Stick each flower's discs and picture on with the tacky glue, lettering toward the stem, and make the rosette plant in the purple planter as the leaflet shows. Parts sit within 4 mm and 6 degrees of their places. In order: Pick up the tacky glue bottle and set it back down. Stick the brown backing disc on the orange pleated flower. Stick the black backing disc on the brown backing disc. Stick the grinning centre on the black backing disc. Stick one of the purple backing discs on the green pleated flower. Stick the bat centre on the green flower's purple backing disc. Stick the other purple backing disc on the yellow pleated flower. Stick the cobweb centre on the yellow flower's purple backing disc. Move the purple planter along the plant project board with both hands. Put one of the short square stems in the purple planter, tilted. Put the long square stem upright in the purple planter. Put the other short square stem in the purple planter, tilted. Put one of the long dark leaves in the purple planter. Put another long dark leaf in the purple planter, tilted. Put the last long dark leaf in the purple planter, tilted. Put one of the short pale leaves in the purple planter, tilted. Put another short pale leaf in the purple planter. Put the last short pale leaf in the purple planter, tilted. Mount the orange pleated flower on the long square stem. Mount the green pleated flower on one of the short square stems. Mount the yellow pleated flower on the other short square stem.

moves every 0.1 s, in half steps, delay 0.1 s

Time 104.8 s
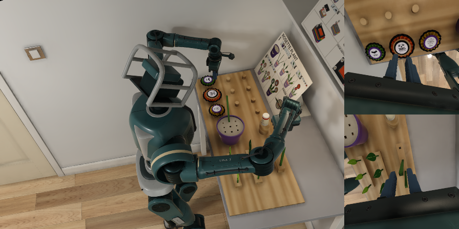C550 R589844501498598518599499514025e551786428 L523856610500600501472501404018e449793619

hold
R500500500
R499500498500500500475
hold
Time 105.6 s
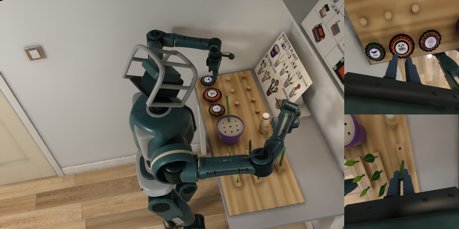C550 R589848502498598518599499514007e551788428 L523856610500600501472501404018e449793619

R500496500
R500476500
R500454500
R496446502
R490450507
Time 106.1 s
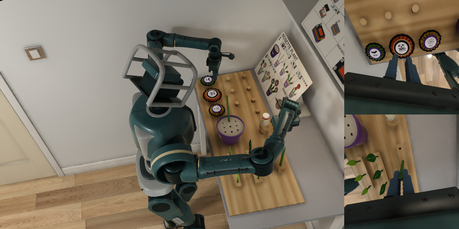C550 R589844502498598518599499514007e551786428 L523856610500600501472501404018e449793619

R471458522e497468511
R449460536497502499500e495468512
R430460548e494468519
R424456553500502500500e494470523
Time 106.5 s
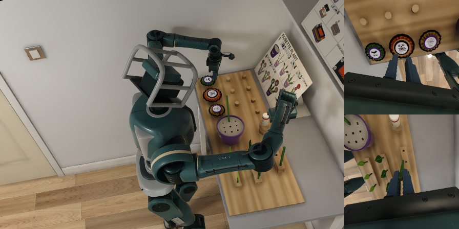C550 R584834505499598517599499513007e551781429 L523856610500600501472501404018e449793619

R422454554500504500500e491466525
R424450553e489466531
R420454555e487468536
R419460556503500501500e488474538
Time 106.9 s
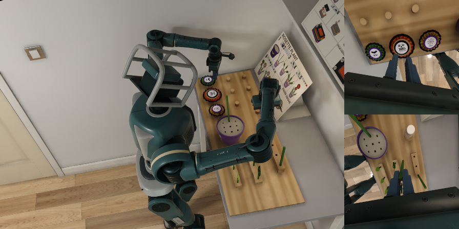C550 R568825516500599517599498511007e549773435 L523856610500600501472501404018e449793619

R415472558e486476543
R416484559501502502500e484480551
R416496559e482486557
R421502557e483492554
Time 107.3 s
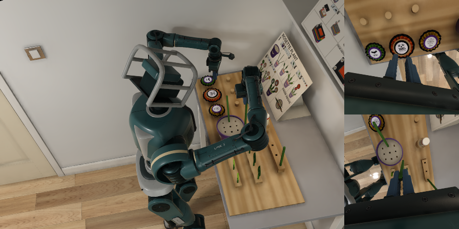C550 R550819528500598517599499511007e546768444 L523856610500600501472501404018e449793619

R439508543501500502500e486496543
R458512528
R481512515
hold
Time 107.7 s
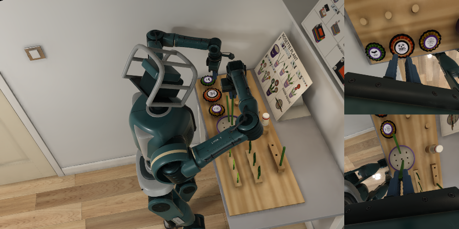C550 R537820538499598517600499510007e543767453 L522856610500600501472501404018e449793619

hold
hold
R500502500
R501506502
R501510502497500499500
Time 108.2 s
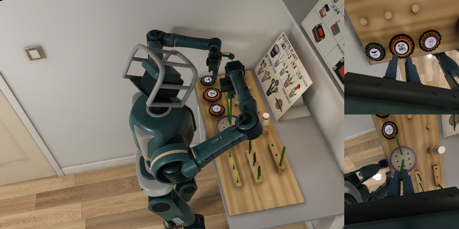C550 R536821538499598518599499510007e543768454 L523856610500600501472501404018e449793619

R501512502
R500512500
R502512499
R502510499
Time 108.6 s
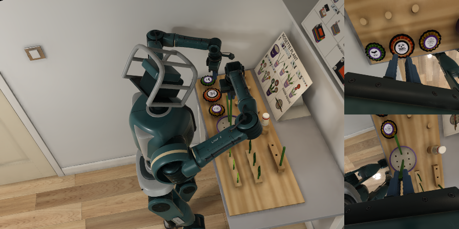C550 R536823539499599516599499510007e543769455 L523856610500600501472501404018e449793619

R500510500
R500512500
R500512500
R500514500
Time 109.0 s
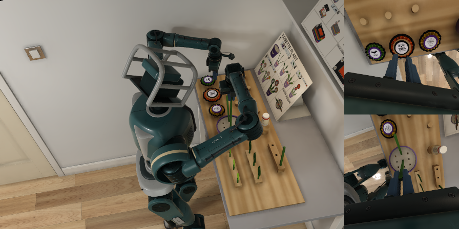C550 R537825539499599517599499510007e543770455 L523856610500600501472501404018e449793619

R500512500
R500510500
R500510500
R500512500
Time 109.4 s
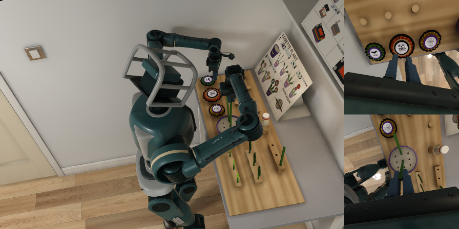C550 R537828539499599517599499510007e544771455 L523856610500600501472501404018e449793619

R500512500
R500512500
R500512500
R500512500
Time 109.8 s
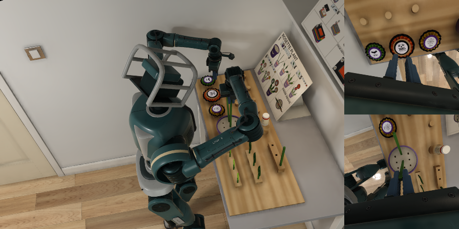C550 R537830539499599516599499510007e544772455 L523856610500600501472501404018e449793619

R502512499
R502510499
R502510499
R500512500
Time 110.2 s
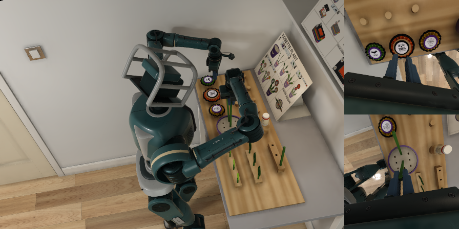C550 R537832539499599517599500510007e544773455 L523856610500600501472501404018e449793619

R500512500
R500512500
R500512500
R500510500
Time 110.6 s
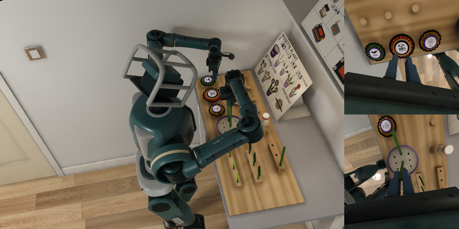C550 R537835539499599516599500510007e545775455 L523856610500600501472501404018e449793619

hold
hold
R502502499500500500511
hold
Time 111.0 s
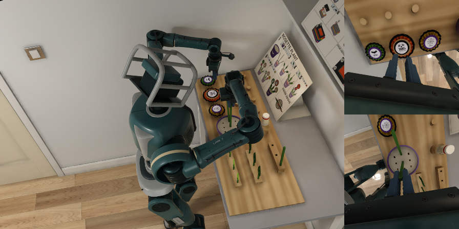C550 R537836539499599517599499510007e545775455 L523856610500600501472501404018e449793619

hold
hold
R499486498e497488499
R500460496e495472494
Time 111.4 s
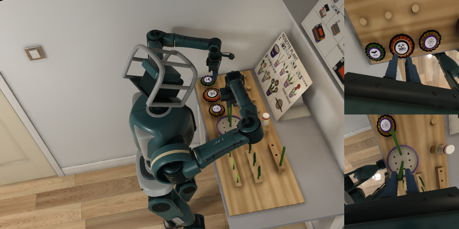C550 R537836538499599516600500510018e545775455 L523856610500600501472501404018e449793619

R506448486
R512454476
R529474460500500500506
R552494439
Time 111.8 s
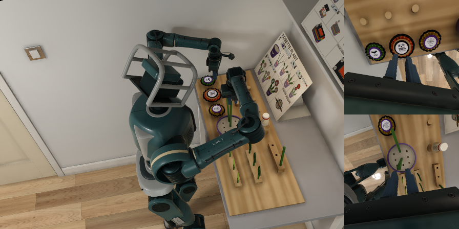C550 R538827535499599517599499510018e545770452 L523856610500600501472501404018e449793619

R569514424
R575528418498498501500e519518423
R577536422e514522432
R579540427e511526434
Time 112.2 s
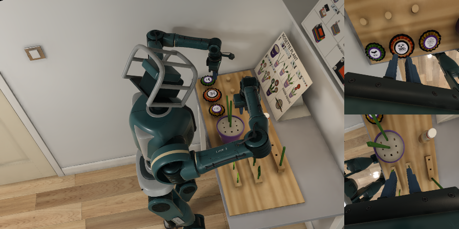C550 R552830519499599516599499511024e548773438 L523856610500600501472501404018e449793619

R580542429498498501500e508530442
R583540430
R583538430497498499500
R583538430
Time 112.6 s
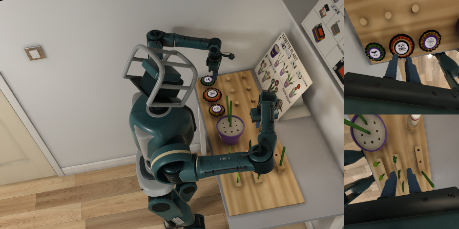C550 R569838505498599516599500512024e550779425 L523856610500600501472501404018e449793619

R582538428497498499500
R580538429497498499500e499520471
R572536438
R553532455499498498500
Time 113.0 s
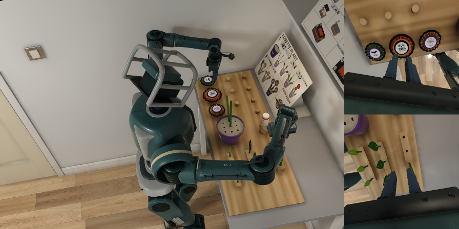C550 R586846490498599514599500514024e550784418 L523856610500600501472501404018e449793619

R533522472
hold
R503502496499500498500
hold
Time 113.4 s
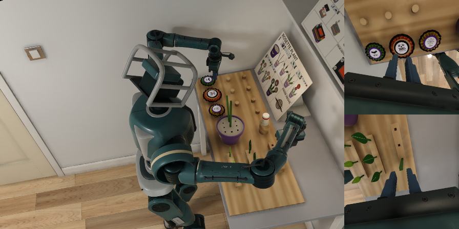C550 R592850485498599514599500514024e550787416 L523856610500600501472501404018e449793619

hold
R498522505
R498544510
R498554510
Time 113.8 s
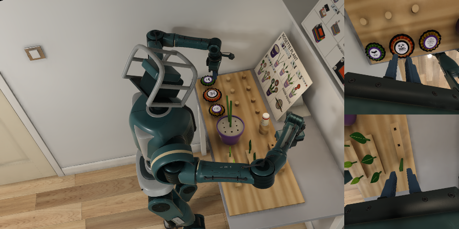C550 R591853485499599514599499514024e550788416 L523856610500600501472501404018e449793619

R499546507
R500528504
hold
hold
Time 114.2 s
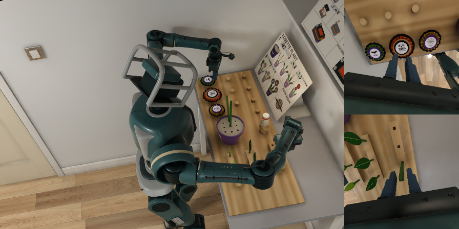C550 R591860487499599514599499514024e551793418 L523856610500600501472501404018e449793619

R500500500500500500476
hold
hold
hold
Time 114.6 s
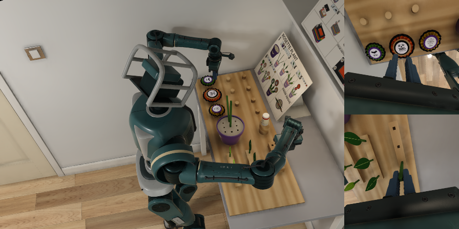C550 R591860487499599514599499514008e551793418 L523856610500600501472501404018e449793619

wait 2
R500496500
R500474500
R498452501e499468498
R494444501
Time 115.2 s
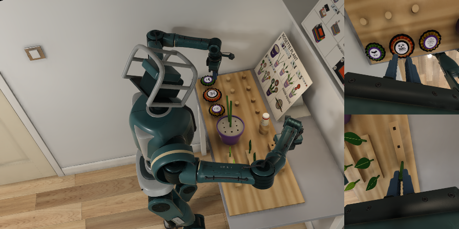C550 R591859487499599514599499514007e551792418 L523856610500600501472501404018e449793619

R486452503503498501500
R463454510508498503500
R434458516513498503500
R414458520514500502500
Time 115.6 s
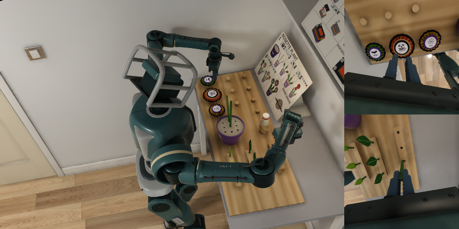C550 R588848488498599516599499515007e550786415 L523856610500600501472501404018e449794619

R404456523513500504500
R400456525515500508500e489482465
R401458526516502510500e490482472
R399464532518504509500e492486480
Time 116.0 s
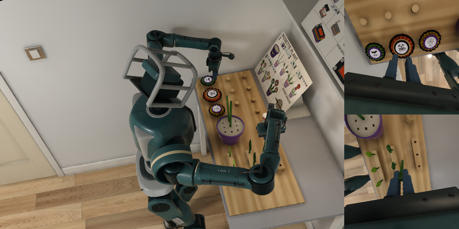C550 R569839492496597526599500515007e548783407 L523856610500600501472501404018e449793619

R400472543521506510500e495496487
R408486557528506506500e500506500
R418500567530504502500e505512504
R439512561529502499500
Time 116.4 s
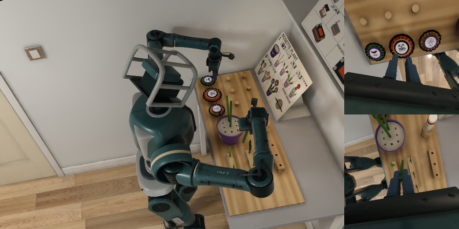C550 R549833501493591541599503511007e547781404 L523856610500600501472501404018e449793619

R462516544521502498500
R482514525512502498500
R496506509506500499500 L500500500
hold
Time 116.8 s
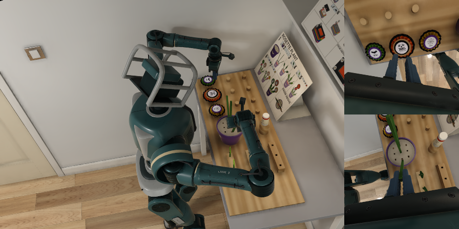C550 R539836510495584554599500510007e548785406 L523856610500600501472501404018e449793619

hold
R500500500
R498504501
R499508503
R499512503
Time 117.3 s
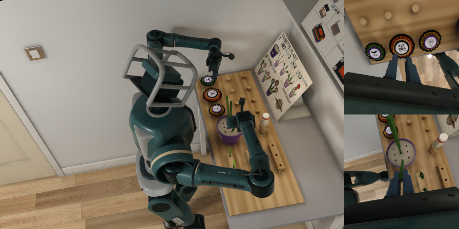C550 R539836511495583555599499510007e548785406 L523856610500600501472501404018e449793619

R499512503501500502500
R497510504
R498510505
R498510505
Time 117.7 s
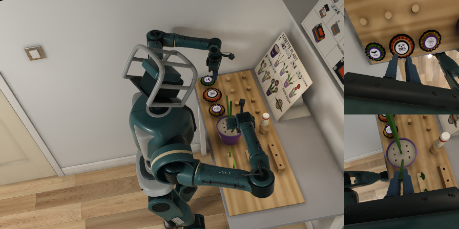C550 R539839511494583555599500510007e548787407 L523856610500600501472501404018e449793619

R500512504
R500510504
R500510504
R501510506
